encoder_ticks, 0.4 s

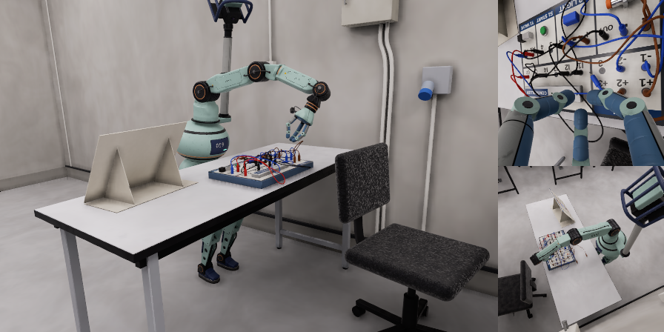R joints -4 62 44 -25 93 -42, 578 -60 911, -37 -45 -81, 51 63 -58, 18, tips 0 -17 147, 15 8 147, -15 9 147. Torso joints 278. Base. Camera 1470 -1467 1174, -62 75 -23, 78 63 -3
1998,2755,2543,1758,3103,1572,18,0,-17,147,15,8,147,-15,9,147,278,0,0,2048

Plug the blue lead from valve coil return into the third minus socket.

1998,2805,2536,1758,3064,1591,19,0,-17,147,15,9,146,-15,9,147,278,0,0,2048
